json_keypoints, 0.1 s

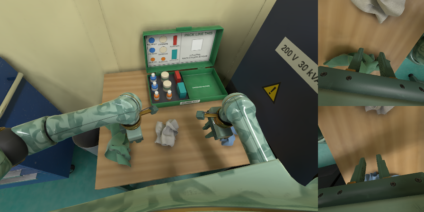R 313 -261 96, 9 13 -99, 99 -6 9, 26. L 353 27 104, 1 -3 -100, -100 -7 -1, 37. Base. Head -11 56. Camera 111 -14 660, 55 -11 -83, -20 -98 0
{"right": {"points": [302.0, -277.0, 213.9, 290.4, -259.7, 93.5, 336.2, -262.5, 97.5]}, "left": {"points": [351.9, 30.5, 224.2, 325.2, 25.1, 104.0, 381.5, 29.3, 104.5]}, "base": [0.0, 0.0, 0.000], "head": [-0.199, 0.980]}

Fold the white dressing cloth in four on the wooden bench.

{"right": {"points": [301.9, -277.0, 214.0, 290.2, -259.5, 93.6, 336.1, -262.3, 97.6]}, "left": {"points": [351.7, 2.8, 207.4, 324.2, -3.5, 87.4, 380.5, 1.2, 87.6]}, "base": [-0.1, 0.1, 0.001], "head": [-0.198, 0.980]}
